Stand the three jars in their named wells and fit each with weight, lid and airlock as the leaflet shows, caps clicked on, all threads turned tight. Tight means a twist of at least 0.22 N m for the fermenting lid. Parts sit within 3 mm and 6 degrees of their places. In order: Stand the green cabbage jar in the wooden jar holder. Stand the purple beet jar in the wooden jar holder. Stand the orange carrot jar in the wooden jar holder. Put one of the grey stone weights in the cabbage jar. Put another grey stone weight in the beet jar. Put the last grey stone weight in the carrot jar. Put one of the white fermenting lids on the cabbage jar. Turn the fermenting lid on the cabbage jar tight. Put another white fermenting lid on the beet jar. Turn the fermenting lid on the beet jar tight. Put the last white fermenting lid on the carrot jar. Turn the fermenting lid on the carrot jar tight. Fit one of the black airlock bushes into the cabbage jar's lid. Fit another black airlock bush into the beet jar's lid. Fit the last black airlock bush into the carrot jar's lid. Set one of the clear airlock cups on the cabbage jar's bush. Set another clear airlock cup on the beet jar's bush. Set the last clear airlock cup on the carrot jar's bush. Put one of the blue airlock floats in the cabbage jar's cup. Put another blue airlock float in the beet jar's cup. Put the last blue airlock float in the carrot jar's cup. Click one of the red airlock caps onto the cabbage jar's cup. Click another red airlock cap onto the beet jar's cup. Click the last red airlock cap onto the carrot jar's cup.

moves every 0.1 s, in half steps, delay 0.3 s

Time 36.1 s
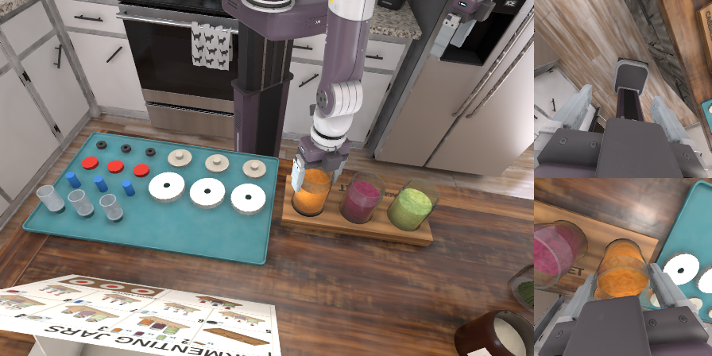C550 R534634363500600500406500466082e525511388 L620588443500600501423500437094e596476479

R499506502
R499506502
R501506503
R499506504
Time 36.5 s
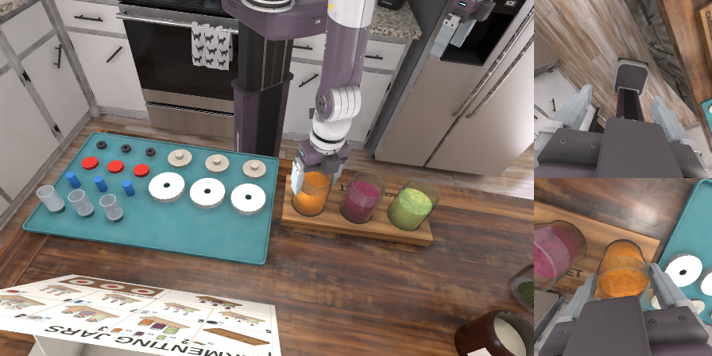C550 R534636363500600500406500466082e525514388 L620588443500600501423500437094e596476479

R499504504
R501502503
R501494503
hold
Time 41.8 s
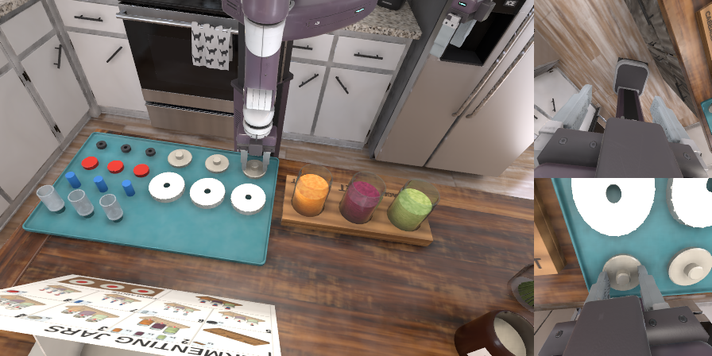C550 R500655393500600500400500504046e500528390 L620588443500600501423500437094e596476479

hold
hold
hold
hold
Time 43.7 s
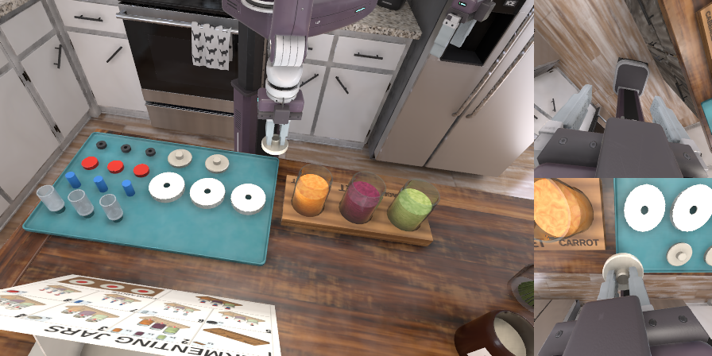C550 R513625388500600500400500493021e511498396 L620588443500600501423500437094e596477480

R561480480500486500500
R581486471500480500500
R604492461498474499500
R617498457499472497500
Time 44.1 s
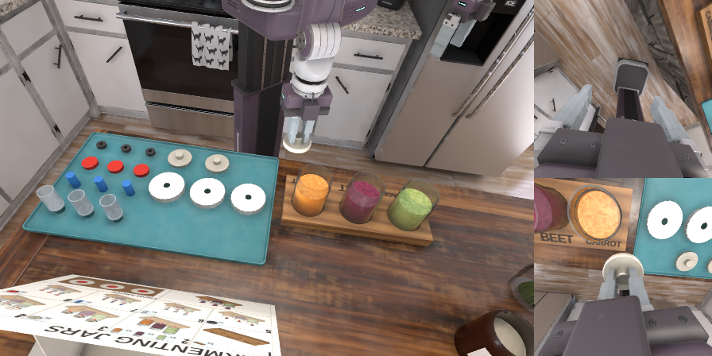C550 R523619384500600500401500484021e520493399 L620588443500600501423500437094e596477480

R619500456499472497500
R617500457499472497500
R617500457499472497500
R617500457499472497500
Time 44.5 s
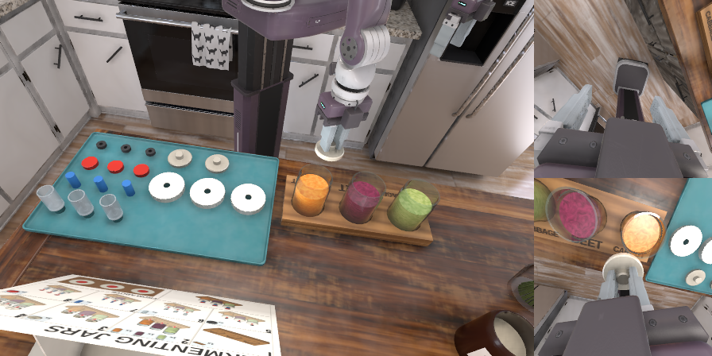C550 R544617375499600500406499466021e531496400 L620588443500600501423500437094e596477480

R614500457498472499500
R603500462498474499500
R591500466498476499500
R572500473499482497500
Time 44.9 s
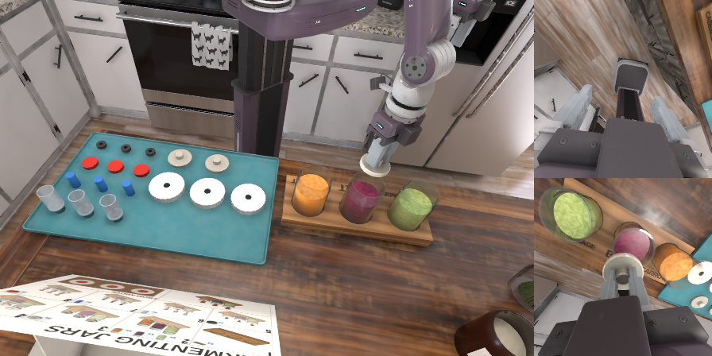C550 R569618366499600500414500448021e543504399 L620588444500600501423500437094e596477480

R555500478498486496500
R536504485497490498500
R522506493498494499500
R509506497
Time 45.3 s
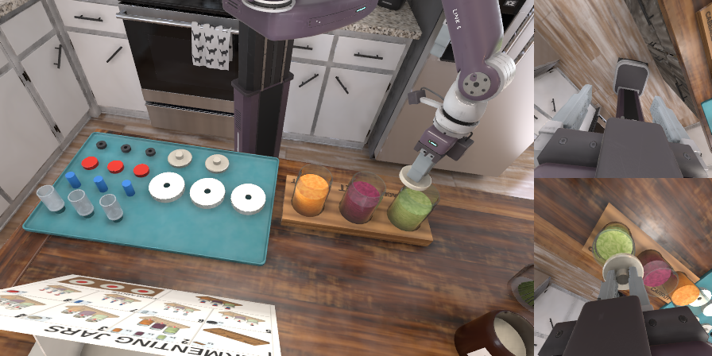C550 R588618358499600500424499435021e552515398 L620588444500600501423500437094e596477480

R501504498
R497502501
hold
R498498503
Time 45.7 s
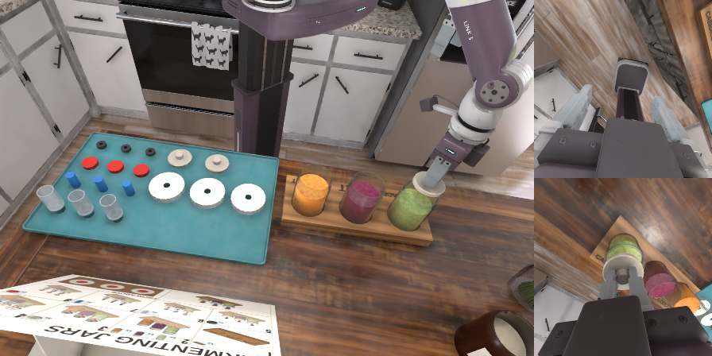C550 R594619356500600499428500431021e555521397 L620588444500600501423500437094e596477480

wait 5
R497498501
hold
hold
hold
R497500501
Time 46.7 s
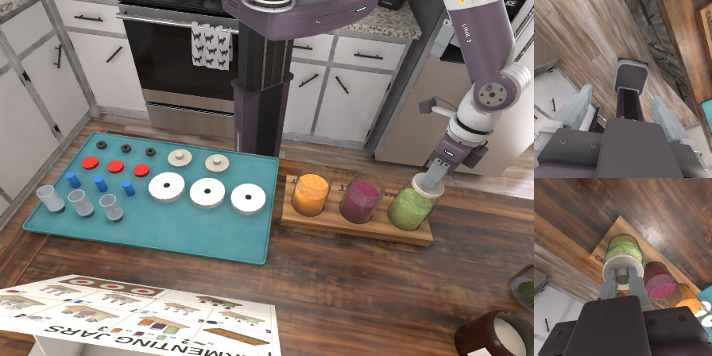C550 R593620356500600499428500431021e555521397 L620588444500600501423500437094e596477480

R497504501
R497508501
R496510502
R496510502
R496510502
R499508502
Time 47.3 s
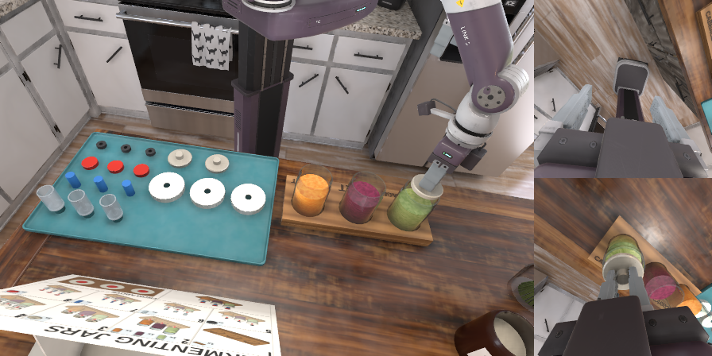C550 R593621355500600499428500431021e555522396 L620588444500600501423500437094e596477480

R499508502
R499508502
R498510503
R498510503
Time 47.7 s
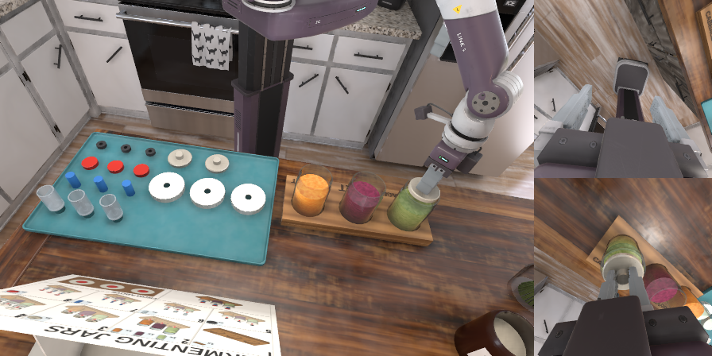C550 R593624355500600499428500431021e555524396 L620588444500600501423500437094e596477480

R499510502
R499508502
R499508502
R499508502
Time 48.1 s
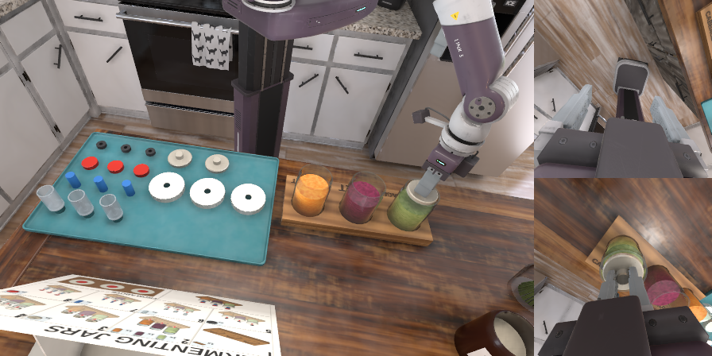C550 R593626356500600499428500431021e555526396 L620588444500600501423500437094e596477480

R499510502
R498510503
R498510503
R499508502
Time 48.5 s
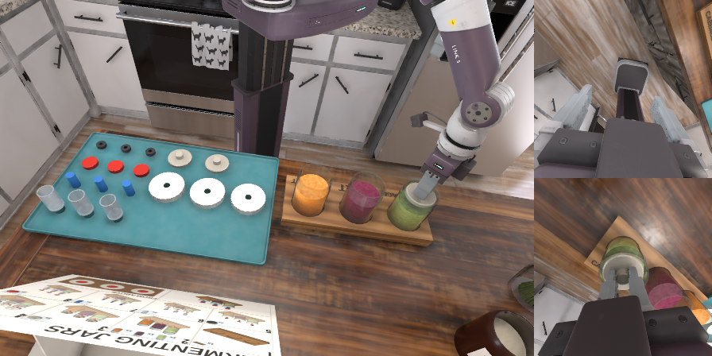C550 R593629355500600499428500431021e556528395 L620588444500600501423500437094e596477480

R497508501
R497508501
R499510502
R499508502
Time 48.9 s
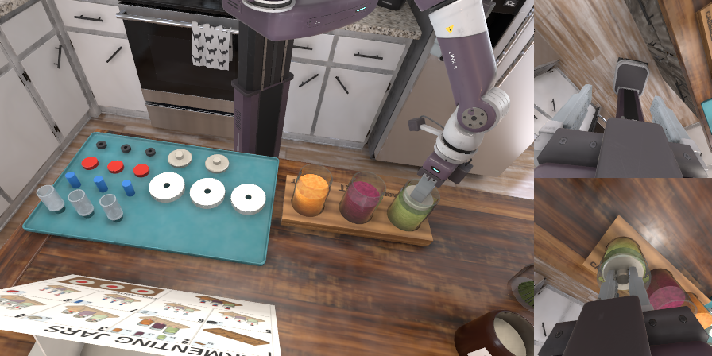C550 R593631356500600499428500431021e556530395 L620588444500600501423500437094e596477480

R499498502
hold
hold
hold
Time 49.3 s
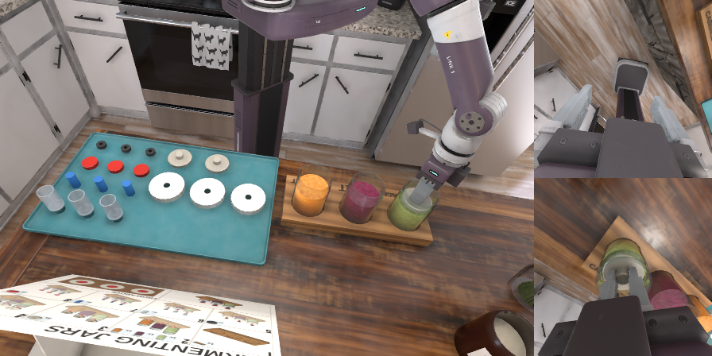C550 R593633355500600499428500431021e556531395 L620588444500600501423500437094e596477480

hold
hold
R498498503500500500510
R498498503500500500508
hold
